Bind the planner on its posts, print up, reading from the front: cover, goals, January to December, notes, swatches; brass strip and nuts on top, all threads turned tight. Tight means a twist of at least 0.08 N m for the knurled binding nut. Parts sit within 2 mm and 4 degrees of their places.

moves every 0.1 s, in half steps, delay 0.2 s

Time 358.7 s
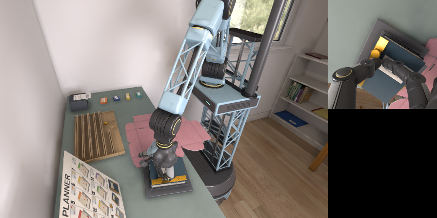C534 R501658369498600504441495581000t500485675i530624658m500509675r470624657e546504431

hold
Rm500501500
Rt500501499m500498499
R501498502t500499499m500501499
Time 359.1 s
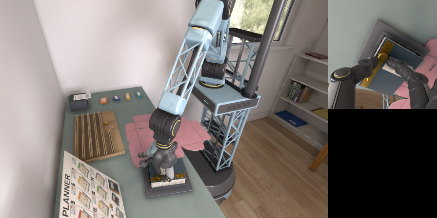C534 R501658369498600504442495581016t500480677i530625657m500519680r470625657e546504431

R498496501t500495499m500505499
R498492501t500495499
R500488500
R500490500500494500500m500501500
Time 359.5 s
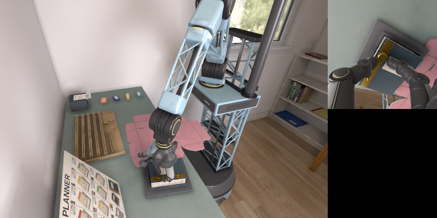C534 R501658369498600504441495581020t500478676i530625657m500521678r470625657e546504431

R498494501500484500500
R497498500500472500500
R497498500500464500500
R499498498500458500500
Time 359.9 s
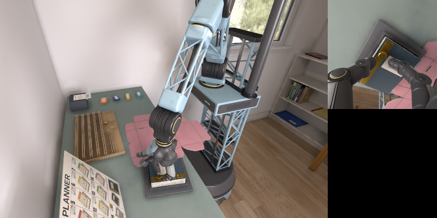C534 R501656369497600504433495574024t500475676i530625657m500523678r470625657e545503432

R497496500500456500500
R497496500500456500500
R497498500500456500500
R497500500500458500500
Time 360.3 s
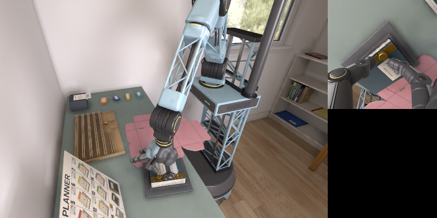C534 R500655368496600503415495552024t500475676i530625657m500523678r470625657e543502434

R497500500497458500500
R497500500497458500500
R497500500500458500500
R496500498500464500500
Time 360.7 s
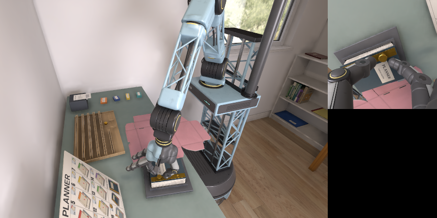C534 R499655368495600501403495522024t500475676i530625657m500523678r470625657e539502436

R499500498500472500500
R498500501500484500500
hold
hold
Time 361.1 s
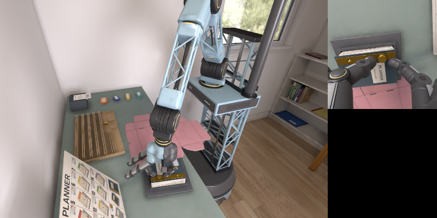C534 R499655368495600500400495498024t500475676i530625657m500523678r470625657e536502438

hold
R500508500
R498516501
R500518503
R500512503
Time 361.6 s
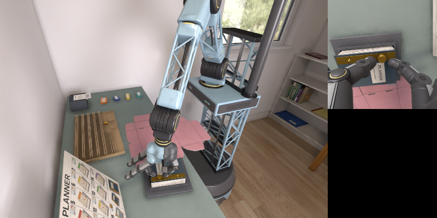C534 R499656368495600500400495497024t500475676i530625657m500523678r470625657e535502438

R501506502
hold
hold
hold
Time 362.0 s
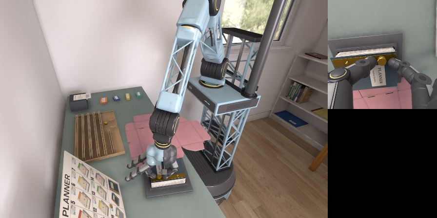C534 R499659368495600500400495497024t500475676i530625657m500523678r470625657e535504437

Rt500503500m500496500
Rt500504500m500495500
Rm500495500
Rt500504501m500495500
Rt500502499m500495498
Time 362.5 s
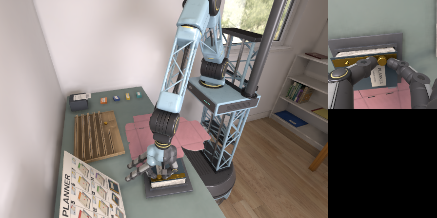C534 R499659368495600500400495497018t500478676i530625657m500519678r470625657e535504437

Rt500507498i500497503m500487495r500497503
Rt500512495i500493506m500480491r500493506
R500500500t500513494i500492506m500478490r500491508
Rt500514494i500492506m500478490r500492506
Ri500492506r500492506
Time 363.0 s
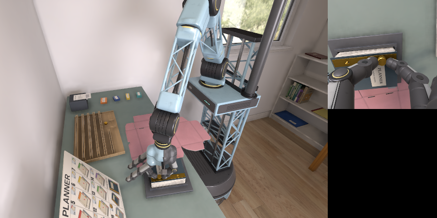C534 R499659368495600500400495497014t500480675i530620661m500517678r470620661e535504437

Rt500513495i500492505r500493505
Ri500492505
R500498500500502500500i500492505
R500498500500510500500i500492505r500501499
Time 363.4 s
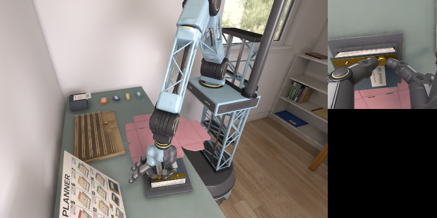C534 R499659368495600500400495497014t500480675i530609668m500517678r470607671e535504437

R500498500500518500500i500492505m500478491
R500500500500526500500
R500500500500530500500
R500498500500532500500
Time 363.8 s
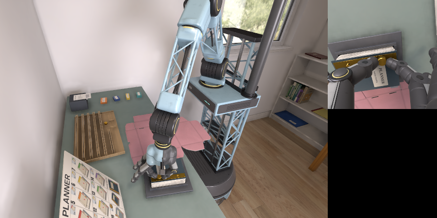C534 R499659368495600501400495506014t500480675i530600674m500517678r470603673e536504436

R500498500500532500500
R499500498500532500500
R499500498500532500500
R499498498500532500500
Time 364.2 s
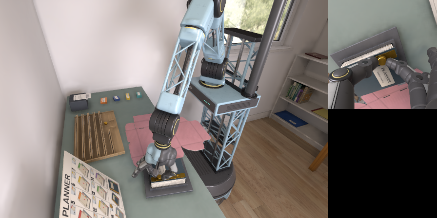C534 R499659368495600502405495529013t500480675i530599675m500517678r470603674e538504434

R499498498498532501500
R499500498498532501500
R498500497500532500500
R498498497500532500500e507504493
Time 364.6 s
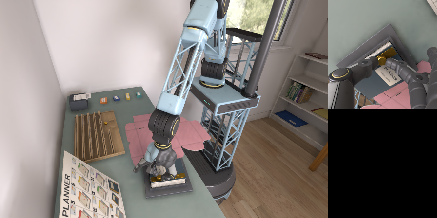C534 R499659368496600503414495551013t500480675i530599675m500516678r470603674e541504433

R498498497501526502500
R496500498501518502500
R496500498500514500500
R500500500500494500500
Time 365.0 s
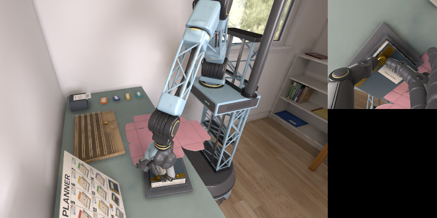C534 R499659368496600504427494568014t500480675i530599675m500517678r470603674e544505431

R501500502
hold
hold
hold
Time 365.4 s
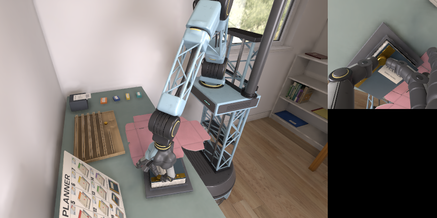C534 R499659368496600504425494566014t500480675i530599675m500517678r470603674e544505431

R500500500499506498500
R500500500497512500500
R500500500498518501500
R500500500500524500500
R500500500500528500500
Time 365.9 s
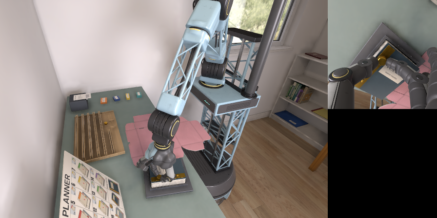C534 R499659368496600503431495572014t500480675i530599675m500517678r470603674e544505431

R497500500500530500500t500512495i500499500m500481492
R497500500500528500500t500514495m500479491
R497500500500524500500i500499500
R497500500500518500500i500498501
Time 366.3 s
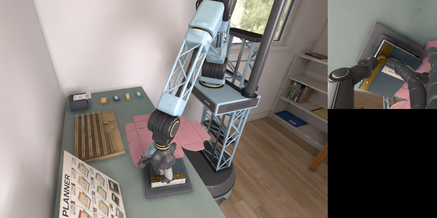C534 R500659368497600504445495583013t500480675i530598675m500516678r470603674e546505429

R497500500500514500500i500497501
hold
hold
R500500500
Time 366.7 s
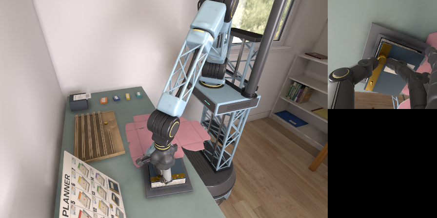C534 R500659368498600505455495589012t500480675i530595676m500516678r470603674e548506428

hold
hold
hold
R500500500
hold
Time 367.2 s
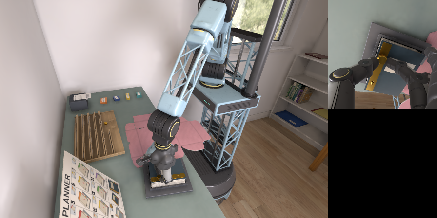C534 R500659368498600505456495589011t500481675i530594676m500516678r470603674e548506428

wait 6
R500500500
R497500500t500507498m500488496r500503498
R494498499t500501500m500499500r500501500
R492498499t500499500m500501500
hold
Rt500500499m500500499r500500501
Rt500500499m500500499r500498501
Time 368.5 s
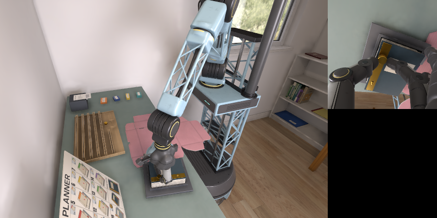C534 R500659368498600505455495589015t500480676i530594676m500518679r470602674e548506428

R498500501t500497499i500506497m500504499r500502499
Rr500502499
Rm500503500r500502499
Rt500499500r500503498
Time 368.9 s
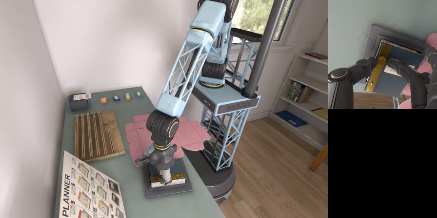C534 R499659368498600504455495589022t500476675i530598674m500521677r470604673e547506428

R500500500500498500500i500511494r500510493
R500500500500492500500t500500501i500515491r500512492
R498500501500484500500i500516490r500512491
R498498501500472500500i500513490r500511491
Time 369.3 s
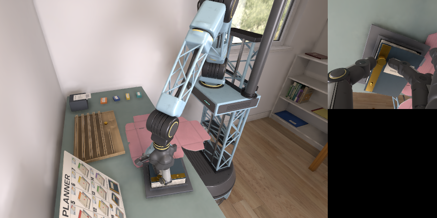C534 R499659368498600505454495589023t500476675i530606671m500522677r470610669e547506428

R500498500500462500500i500510492r500508493
R500500500500454500500r500506495
R500500500499452498500i500504497
R500500500497450500500
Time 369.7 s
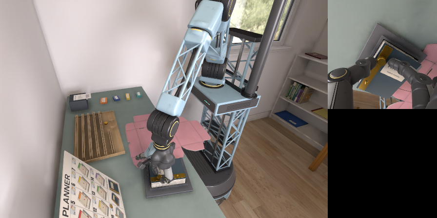C534 R499659368497600504432495573023t500476676i530622659m500522677r470623658e545505430

R500498500498452501500
R500498500500460500500
R500498500500472500500
hold
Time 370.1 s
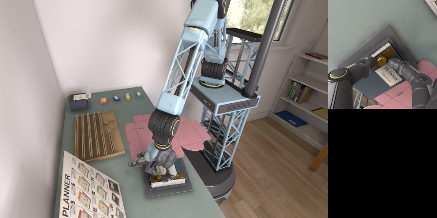C534 R499659368495600502412495548023t500476676i530625657m500522677r470625657e542504432

hold
R500500500500500500500
hold
hold
Rt500503500m500498500
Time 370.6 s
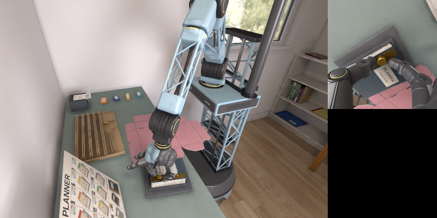C534 R499659368495600502408495540023t500476676i530624657m500522677r470625657e540504433

Rt500505500m500496500
hold
Rt500499500m500496501
Rt500499500m500496501
Rt500505498i500499501m500494498r500499501
Rt500512496i500495504m500487494r500496504
Rt500516494i500492506m500481491r500492507
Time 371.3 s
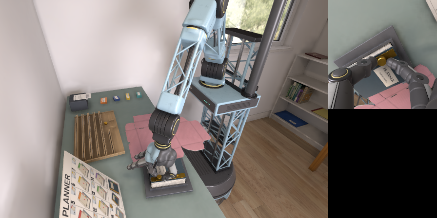C534 R499659368495600502408495540018t500477676i530624657m500518679r470625657e540504433

Ri500493506r500491507
Rt500515494i500492506m500480491r500492506
Ri500492506r500492506
Rt500515495i500492506r500492505
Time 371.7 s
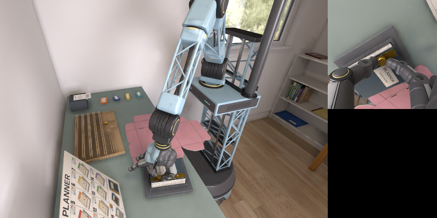C534 R499659368495600502408495540014t500480675i530617663m500517678r470616665e540504433

R500498500500504500500i500492505r500492505
R498498501500510500500
R498500501500516500500i500497501r500494503
R498500501500524500500i500496502r500494503
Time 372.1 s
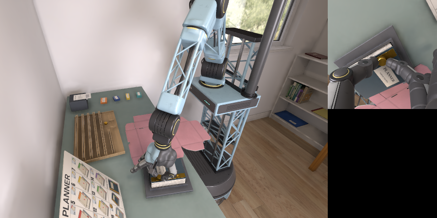C534 R499659368495600502409495542014t500480676i530606671m500517678r470606671e541504433

R500500500500532500500i500494503r500494503
R499500498500534500500i500494503r500495502
R497500500500534500500i500495502r500495502
R497500500500536500500i500496502r500496502
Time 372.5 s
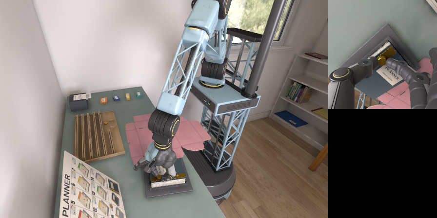C534 R499659368496600503421495561014t500480676i530600674m500517678r470599675e543505431

R497500500500536500500
R498500501500532500500
R498500501500526500500
R498500501500520500500
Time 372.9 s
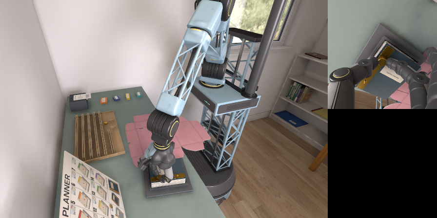C534 R499659368497600504438496578014t500480676i530596676m500517677r470595676e546505429

R498500501501514502500
hold
R498500501500502500500
hold
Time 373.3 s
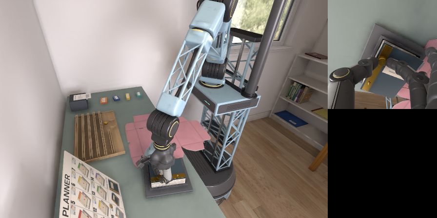C534 R499659368497600504446495584014t500480676i530596676m500517677r470595677e547506429

hold
R497500500500506500500
R497500500500514500500
R498500501500520500500
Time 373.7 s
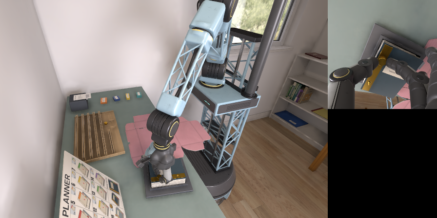C534 R499659368498600504447495585014t500480676i530596676m500517677r470595677e547506429

R498500501500522500500
R498500501500518500500
R498500501500514500500
hold
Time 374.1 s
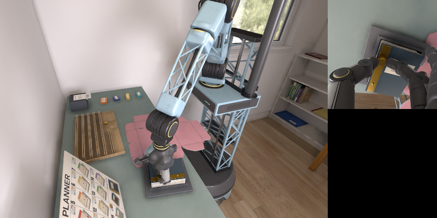C534 R499659368498600504460496592014t500480676i530596676m500517677r470595677e548506428

hold
Rt500511496i500499500m500485494
Rt500504499m500495498
Rt500499500i500501500m500501500
Ri500501500
R501500502t500499500
Rm500501500
Rt500498500m500503500
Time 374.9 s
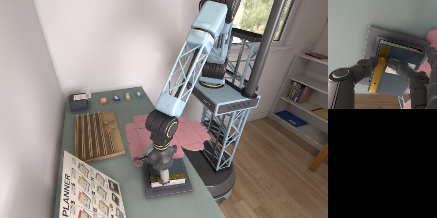C534 R499659368498600504463496593018t500478676i530596676m500519678r470595677e549506427

Rt500496499m500504499
Rt500496499m500503500
Ri500508496r500509496
Rt500499500i500516491r500517491
R500498500i500521487r500517490
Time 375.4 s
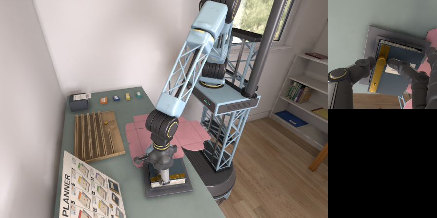C534 R499659368498600504463495593025t500474676i530596676m500522677r470595676e549506427

R498494501i500518487m500501500r500514491
R498474501r500512491
R493454507i500505496r500510492
R475454533500502500500r500507494
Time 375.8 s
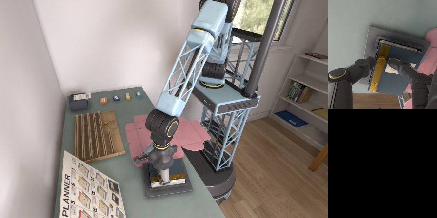C534 R499658368498600504463495593026t500474676i530618663m500523678r470615665e549506428

R451470562i500505496r500504496e476474542
R437488577502502499500i500505496e463480541
R434496579500504500500
R437502580500504500500r500501499
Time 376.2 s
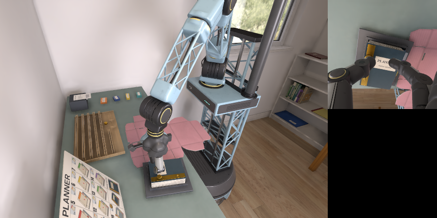C534 R490650379498600504464495593027t500474676i530623659m500524678r470623658e546499436

R435502581500504500500i500502498
R433502582500504500500
R435502581500504500500i500503497
R435502581500504500500
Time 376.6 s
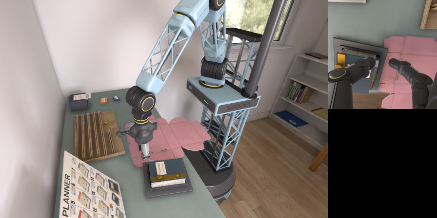C534 R476650396499600504467496594027t500474676i530622659m500524678r470624657e538497444

R435502581500504500500
R435502581
R435502581500504500500
R435502581
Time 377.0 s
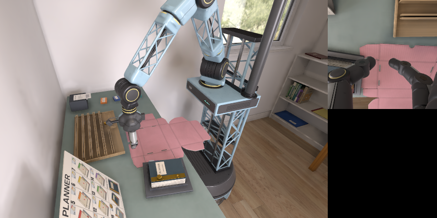C534 R464651411499600504469496595027t500474676i530622659m500524678r470624657e532497449

R436502583500504500500
R435502581500504500500
R435502581500504500500
R435504581501504502500
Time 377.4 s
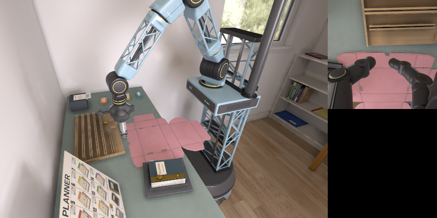C534 R450651429499600503472497596027t500474676i530622659m500524678r470624657e523497456

R435504581501504502500
R435504581500504500500
R435506581500504500500
R435514581500504500500e450518541
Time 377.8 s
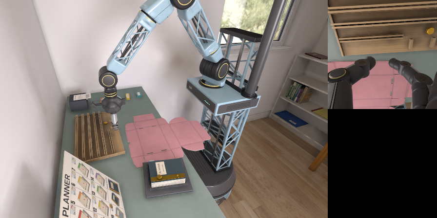C534 R435652448500600504475496597027t500474676i530622659m500524678r470624657e512500465

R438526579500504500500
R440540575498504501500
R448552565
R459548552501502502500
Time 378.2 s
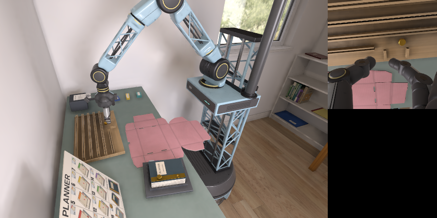C534 R421658465500600503478497597027t500474676i530622659m500524678r470624657e500505473

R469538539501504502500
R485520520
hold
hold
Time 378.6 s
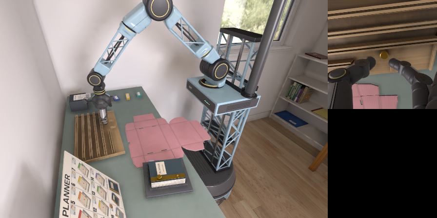C534 R415666473500600503479497598027t500474676i530622659m500524678r470624657e493511475

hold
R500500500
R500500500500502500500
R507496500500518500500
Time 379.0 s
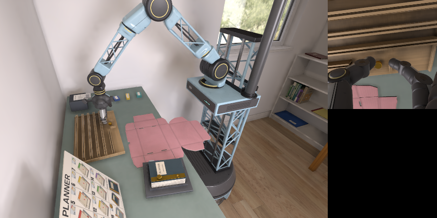C534 R414666473500600503479497598027t500474676i530622659m500524678r470624657e492512476

R514492500500538500500
R523488498500564500500
R529488499500582500500
R527494500502590499500
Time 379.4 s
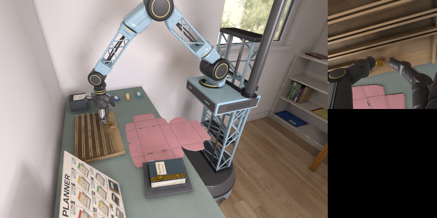C534 R416665473500600503499497600027t500474676i530622659m500524678r470624657e494511474

R522502499502588499500
R513512498502572499500
R506514501500550500500
R501510502500526500500
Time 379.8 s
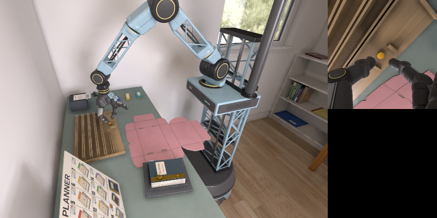C534 R422664473503600502564497577027t500474676i530622659m500524678r470624657e499511463

hold
hold
hold
hold
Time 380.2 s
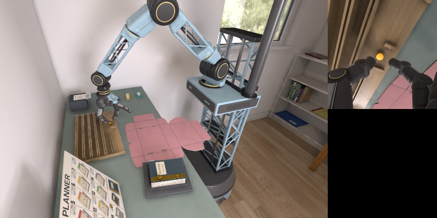C534 R422666473503600502573497569027t500474676i530622659m500524678r470624657e499513462

hold
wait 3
R498512497
R497524492
R498530494
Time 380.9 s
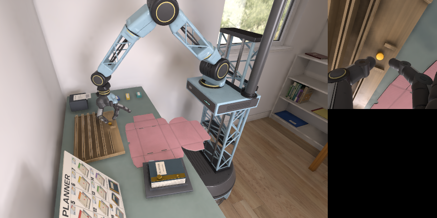C534 R422666473503600502572497569027t500474676i530622659m500524678r470624657e499513462

R499528496
R502522499
R502516499
hold
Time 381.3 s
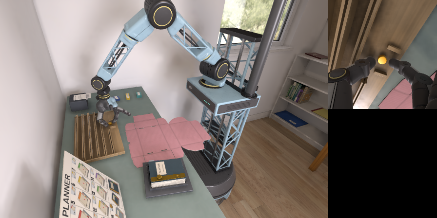C534 R421672472502600502572497569026t500475675i530622659m500524678r470624657e496516460

hold
Rt500498502
hold
Ri500502498m500499500
R504510502t500502501m500496500
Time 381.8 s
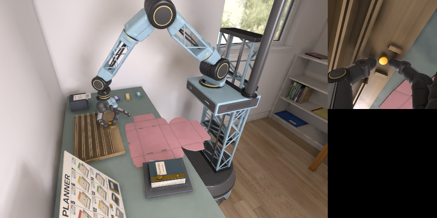C534 R421672471501600501572498569025t500476675i530622659m500524678r470624657e496516461

R504506502t500503501
Ri500503497m500496500
Rt500504500m500496500
Rt500505500m500496500
Rm500496500
